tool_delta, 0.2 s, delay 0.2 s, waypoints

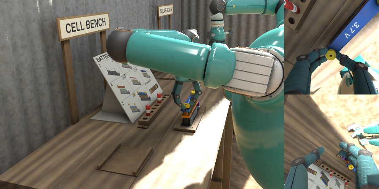R 325 280 1311, 0 100 0, 36 0 -93, 38, tips 0 -28 145, 12 27 146, -12 27 146. L 149 375 1007, -2 100 1, 96 1 29, 18, tips 0 18 145, 12 -17 146, -12 -17 147. Base. Camera 1322, -1 31 95, 100 4 0

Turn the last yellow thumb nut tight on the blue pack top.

R500500499500500500499t500501500i500500500m500500500 L499500499499501552486t500480491i500515494m500516493 B500500500
